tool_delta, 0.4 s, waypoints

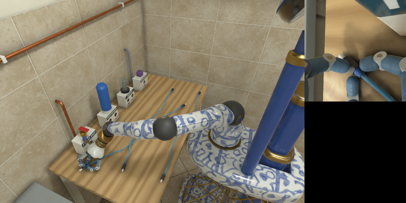R -375 898 597, -57 74 -35, 64 67 38, 20, tips 0 -18 132, 17 6 132, -18 6 132. Camera 907, -2 63 78, 100 3 0

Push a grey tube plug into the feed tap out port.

R499503506501500500490t500501500i493500501m508500501
